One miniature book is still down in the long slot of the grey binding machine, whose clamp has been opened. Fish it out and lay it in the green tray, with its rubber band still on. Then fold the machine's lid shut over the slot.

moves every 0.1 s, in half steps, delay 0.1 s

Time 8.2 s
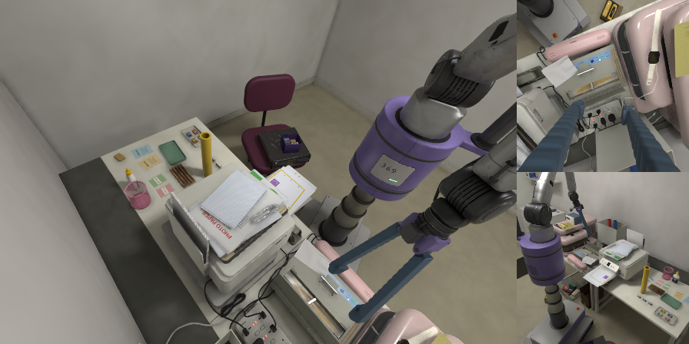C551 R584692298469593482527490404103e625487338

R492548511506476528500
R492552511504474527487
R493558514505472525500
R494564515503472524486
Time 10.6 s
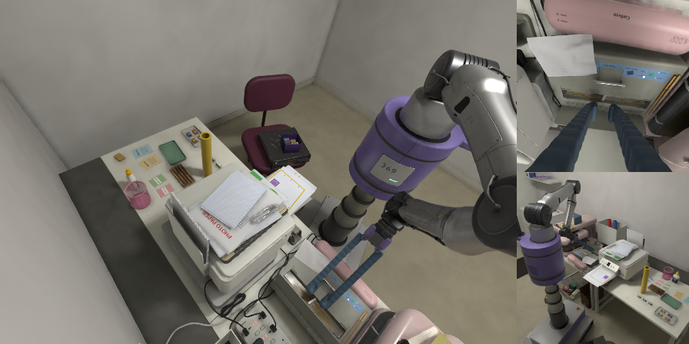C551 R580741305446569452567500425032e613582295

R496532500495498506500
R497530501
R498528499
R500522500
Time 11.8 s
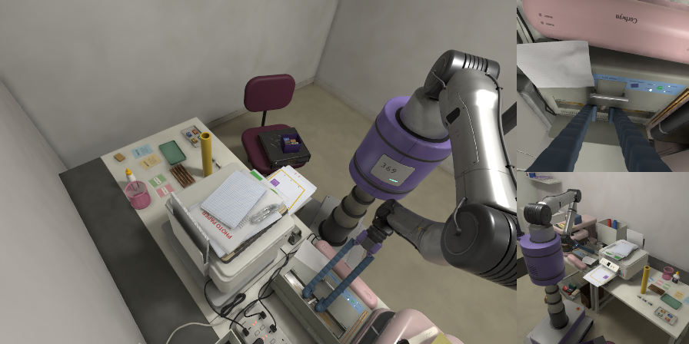C551 R578750303444566449567499426027e613595295

R500506504502500501485
hold
hold
hold
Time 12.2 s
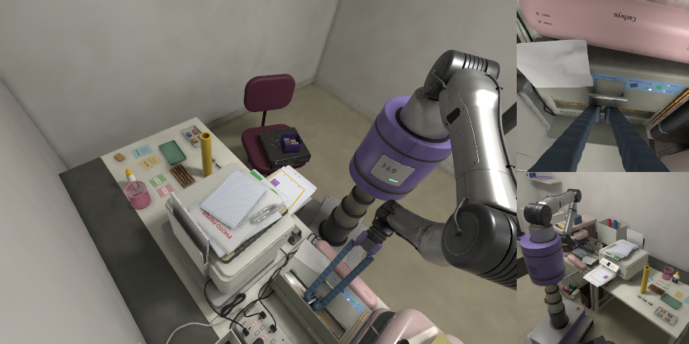C551 R578750303444566449567499426012e613595295

R501504507502498501494
R501504507502498501494
R502502510502500501500
hold
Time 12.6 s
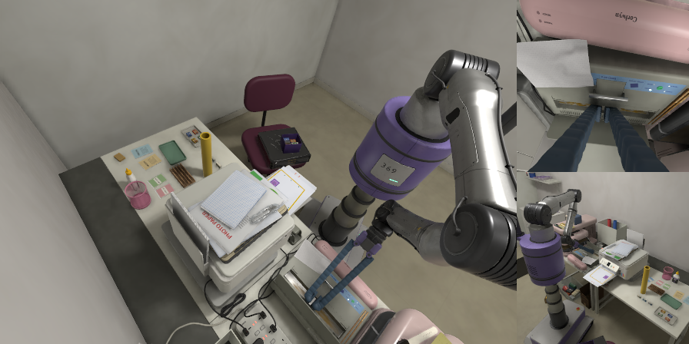C551 R578750303444566449567499426007e612595295

hold
hold
hold
hold
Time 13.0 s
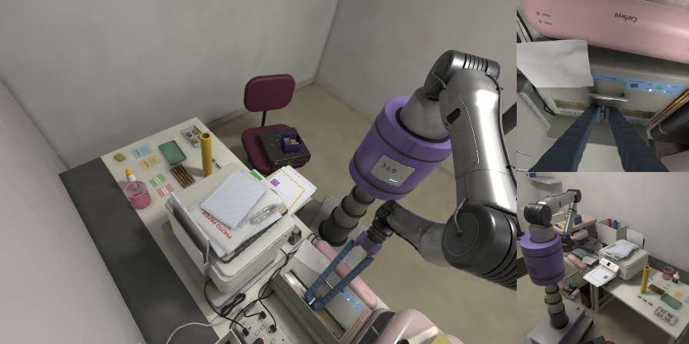C551 R578750303444565449567500426006e613595294

hold
hold
hold
hold
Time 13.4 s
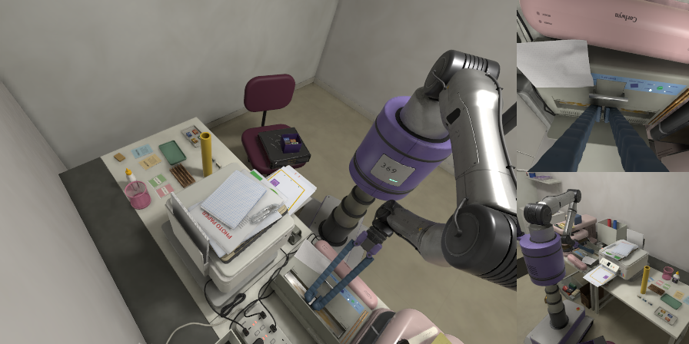C551 R578750303444565449567500426006e613595294

hold
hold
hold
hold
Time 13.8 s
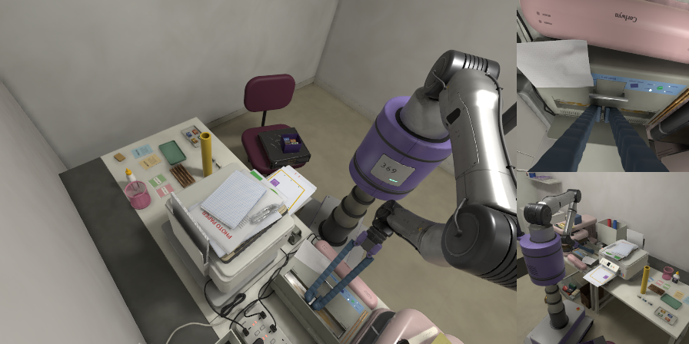C551 R578750303444565449567500426006e613595294

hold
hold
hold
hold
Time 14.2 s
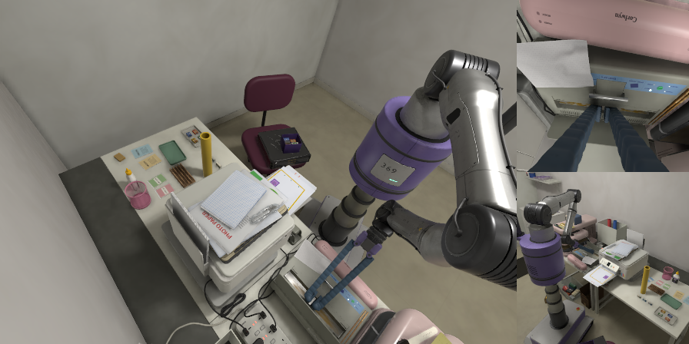C551 R578750303444565449567500426006e613595294

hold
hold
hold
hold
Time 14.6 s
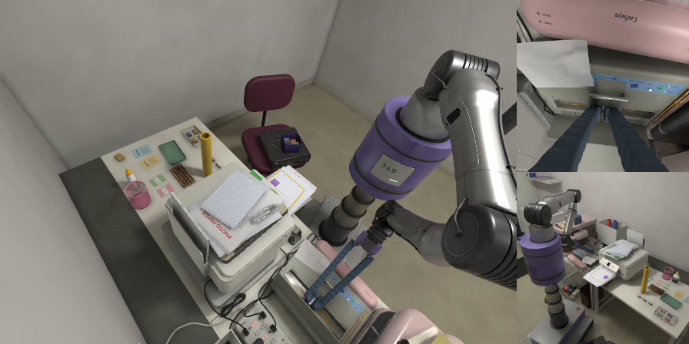C551 R578750303444565449567500426006e613596294

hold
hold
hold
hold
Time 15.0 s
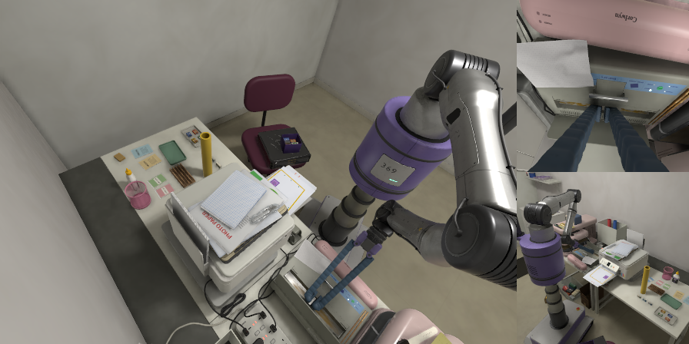C551 R578750303444565449567500426006e613596294

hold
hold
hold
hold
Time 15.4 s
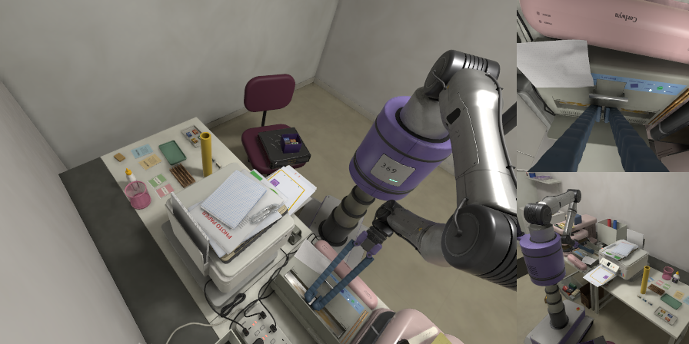C551 R578750303444565449567500426006e613596294

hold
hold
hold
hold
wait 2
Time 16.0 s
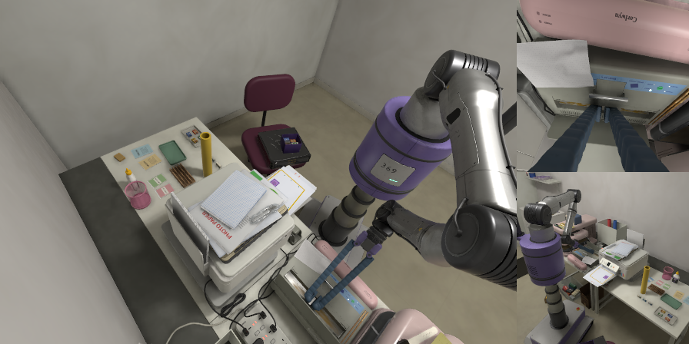C551 R578750303444565449567500426006e613596294

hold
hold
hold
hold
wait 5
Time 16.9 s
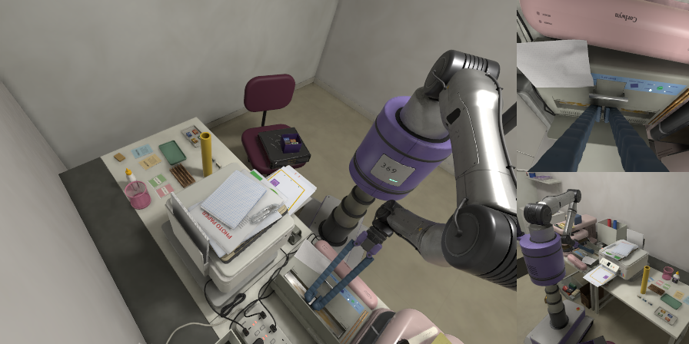C551 R578750303444565449567500426006e613596294

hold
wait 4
R500500504
R498496504
R498492504
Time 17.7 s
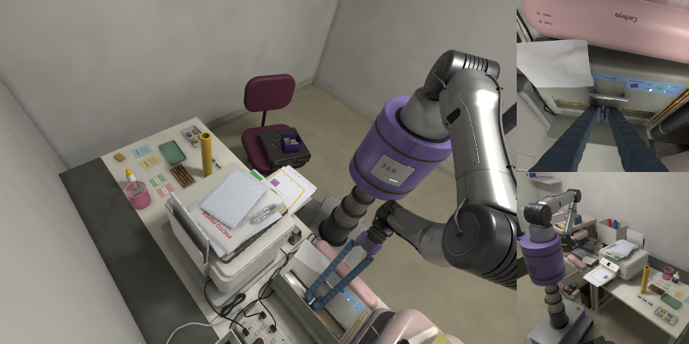C551 R578750303444566449567500426006e613595295

R501486503
R502484501
R500486500
R499486502
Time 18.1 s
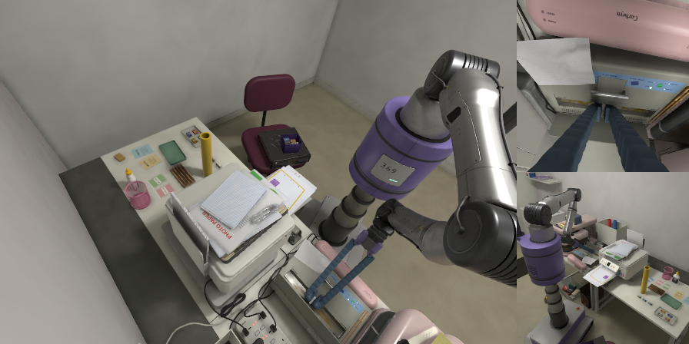C551 R578748303444566450567500426006e612593295

R502486501
R502484501
R502480501
R499474502
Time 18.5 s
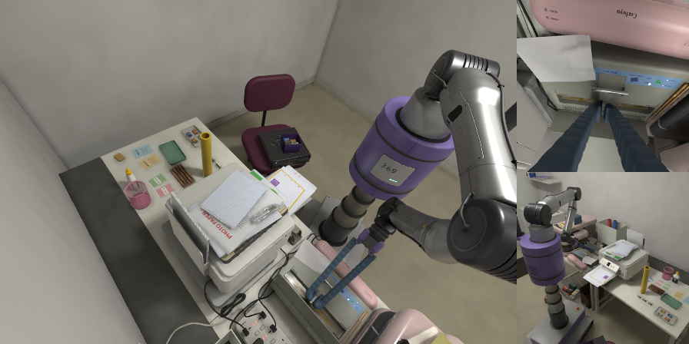C551 R578745303444566450567500426006e612590295

R499470502
R500470500
R502474501
R502482501
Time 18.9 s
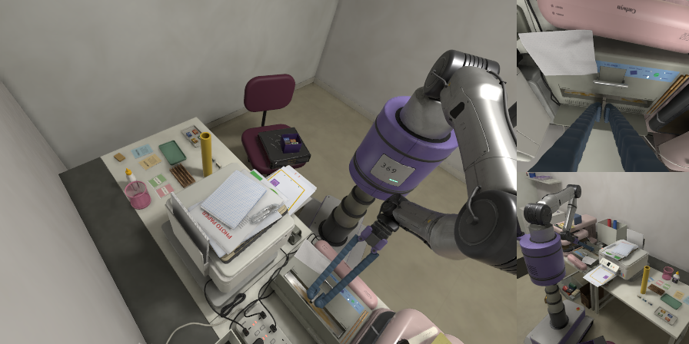C551 R578740303444566450567500426006e612585295

hold
hold
hold
hold
